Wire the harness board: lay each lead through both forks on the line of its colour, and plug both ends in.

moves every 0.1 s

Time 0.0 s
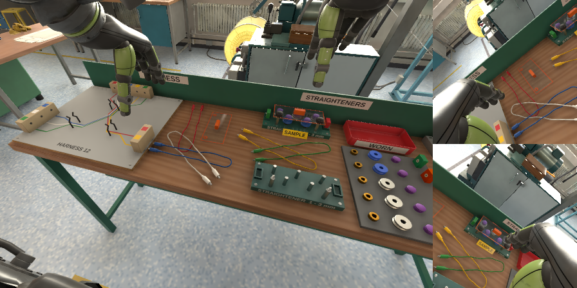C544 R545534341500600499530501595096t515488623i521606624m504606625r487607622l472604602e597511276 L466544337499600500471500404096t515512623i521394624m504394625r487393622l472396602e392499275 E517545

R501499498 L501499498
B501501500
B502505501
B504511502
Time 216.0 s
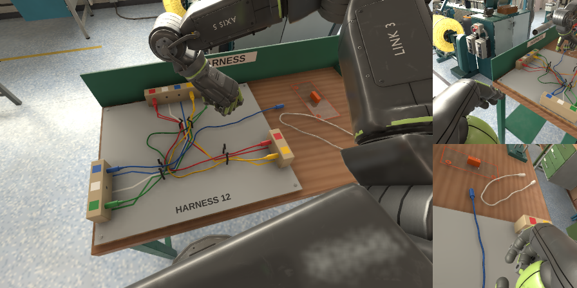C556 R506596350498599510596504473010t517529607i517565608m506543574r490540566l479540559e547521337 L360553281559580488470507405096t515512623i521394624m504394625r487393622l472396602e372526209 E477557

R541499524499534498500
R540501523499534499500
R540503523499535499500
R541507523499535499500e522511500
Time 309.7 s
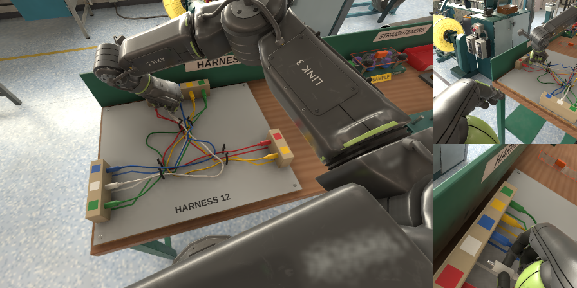C556 R463610364484598515595511528000t518536606i518556608m507545563r490543556l478542551e516536334 L360553280559580488470507405096t515512623i521394624m504394625r487393622l472396602e372526209 E477557

R500501507501500501500
R500501508
R500501509501502500500
R499500509501504500500
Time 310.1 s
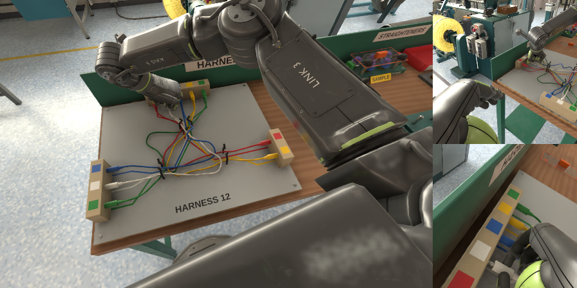C556 R462611367484597516596511527000t518536606i519556608m507545563r490543556l478542551e514537333 L360553281559580488470507405096t515512623i521394624m504394625r487393622l472396602e372526209 E477557

R499500510501505500500
R498500513500507501500
R497500515500508501500e490514495
R497500515501507501500t504522485i505478483e491516496
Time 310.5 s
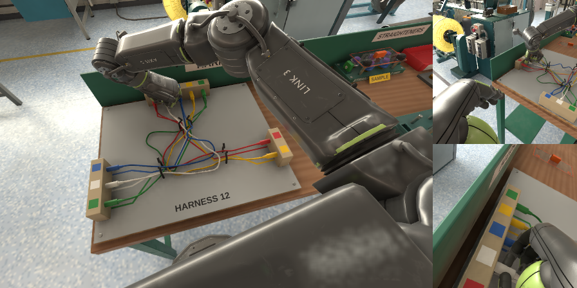C556 R461611371486597518598511517000t516536606i518557608m507545563r490543556l478542551e510541333 L360553281559580488470507405096t515512623i521394624m504394625r487393622l472396602e372526211 E477557

R498500514501505501500e493511496
R499499514e494508498
R500500513e497505499
R500501513e498507500
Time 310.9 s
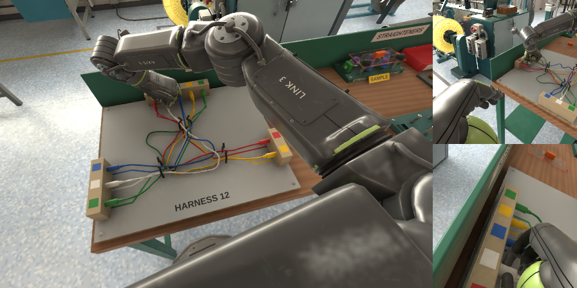C556 R460611372487597519599511513000t513537605i518557609m507545563r490543556l478542551e509544333 L360553281559580488470507405096t515512623i521394624m504394625r487393622l472396602e372526211 E477557

hold
R499502513
hold
R499501512e498507499 Le500502500
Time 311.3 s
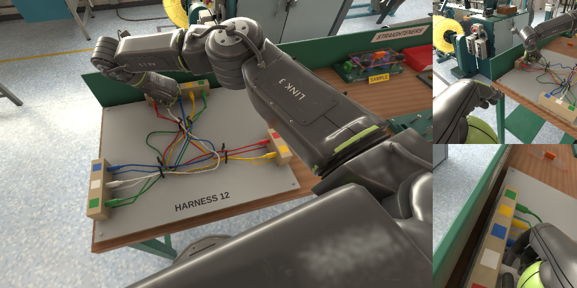C556 R460611372487597519599511513000t513537605i518558609m507545563r490543556l478542551e509546333 L360553281559580488470507405096t515512623i521394624m504394625r487393622l472396602e371526211 E477557

hold
R499501512500500501500
hold
hold
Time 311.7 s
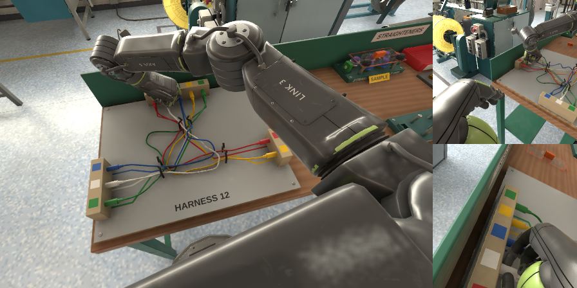C556 R460611372487597519599511512000t513537605i518558609m507545563r490543556l478542551e509547333 L360553281559580488470507405096t515512623i521394624m504394625r487393622l472396602e371526211 E477557

R500501511501499501500t506516491i504481487
R500501510501498501500t502506497i501493496
R501500509500497501500t500499500i500501500
R502500506500496501500t500497500i500503500e505501504
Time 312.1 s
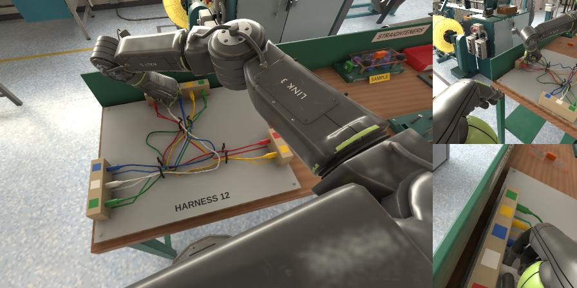C556 R461611372486597519598511514000t512537605i518559609m507545563r490543556l478542551e510547333 L360553281559580488470507405096t515512623i521394624m504394625r487393622l472396602e372526211 E477557

R503499501500495501500t500494500i499505500e508501505
R504496497500495501500t502491501i499508499m500499505r500498504l500499504
R508486495499496500500t504492502i499508499m500499506l500499503
R513475493499499500500t504496501i499508499m500500506r500498507l501498506
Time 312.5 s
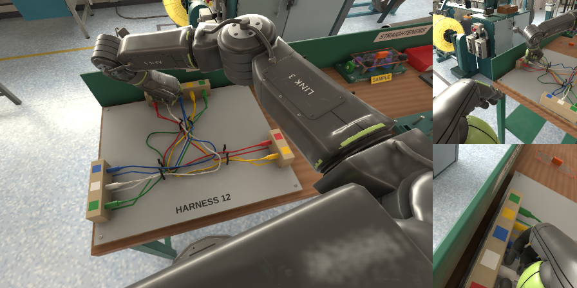C556 R462608370486597518597511520010t514529606i518564608m507544567r490542559l478541553e515545334 L360553281559580487470507405096t515512623i521394624m504394625r487393622l472396602e372526209 E477557

R520464493500503501500t503500501i500504500m499500506r500499504l500499503e518476507
R528458494499508500500i500499500m499500505r500500504e520463504
R540462495498513499500t501501500i500497500m500499504r500500502l500500502e526458502
R549469494498517499500r500500502e532458500
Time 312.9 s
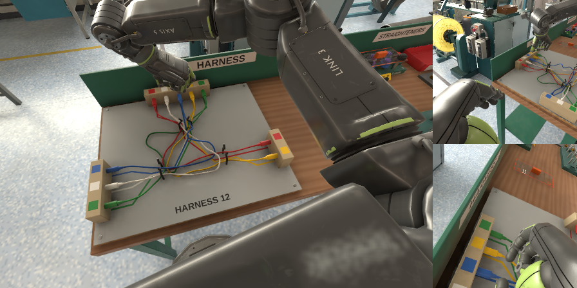C556 R474593368488597519599511509012t517528607i517567608m506544573r490541564l478540557e525530337 L360553280559580488470507405096t515512623i521394624m504394625r487393622l472396602e372526209 E477557

R558478494497520500500r500500502e538461499
R563485493497522500500l500500502e542467497
R566489493497523500500r500499501e546478497
R566490492497523500500e550487497
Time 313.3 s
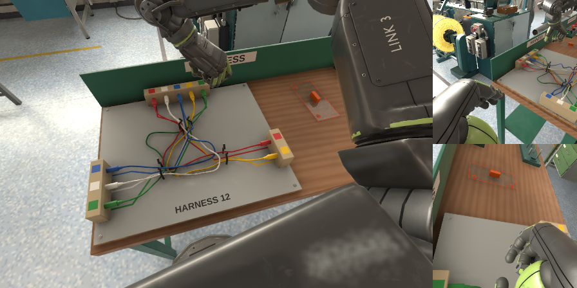C556 R500585365493598518597511477010t518529606i517565608m507543574r490541566l478540559e545516335 L360553280559580487470507405096t515512623i521394624m504394625r487393622l472396602e372526209 E477557

R565491492496523500500
R566491493496523500500
R566492493497523500500
R564491492498522500500
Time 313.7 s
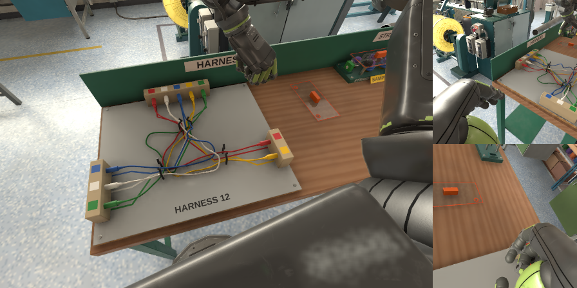C556 R528582361498599515583510445010t518529606i517565608m507543574r490540566l478540559e569515332 L360553280559580488470507405096t515512623i521394624m504394625r487393622l472396602e372526209 E477557

R559492493498520500500
R550493494498517501500e538504484
R535495496498512500500
R522496497499508500500
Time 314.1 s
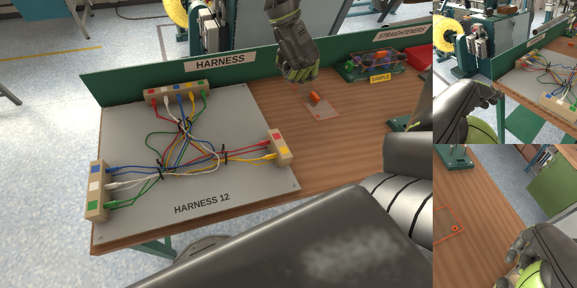C556 R549579358500599513567509426010t518529606i517565608m507543574r490540566l478540559e586517326 L359553280559580488470507405096t515512623i521394624m504394625r487393622l472396602e371526209 E477557

R510498499
hold
R501500499
hold
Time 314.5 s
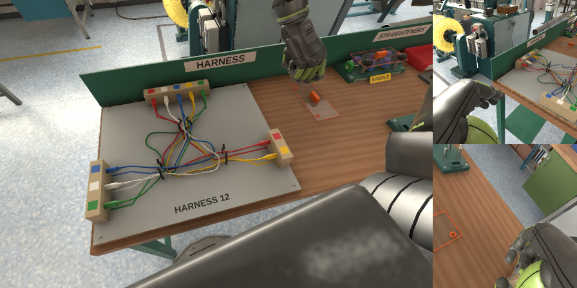C556 R551579358501599512564509424010t518529606i517565608m507543574r490540566l478540559e589518324 L359553280559580487470507405096t515512623i521394624m504394625r487393622l472396602e371526209 E477557

hold
hold
hold
hold
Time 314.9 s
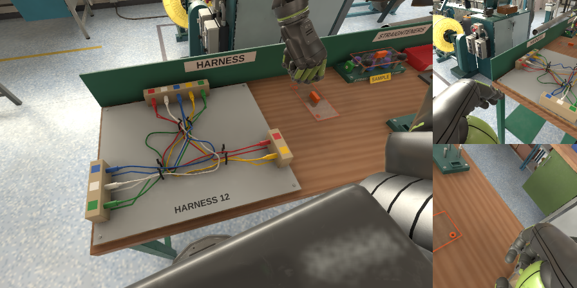C556 R551579358501599512564509424010t518529606i517565608m507543574r490540566l478540559e589518325 L359553280559580487470507405096t515512623i521394624m504394625r487393622l472396602e371526209 E477557

hold
hold
hold
hold
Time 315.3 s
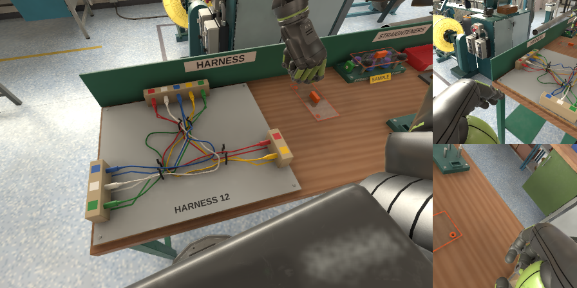C556 R551579358501599512564509424010t518529606i517565608m507543574r490540566l478540559e589518325 L359553280559580487470507405096t515512623i521394624m504394625r487393622l472396602e371526209 E477557

done
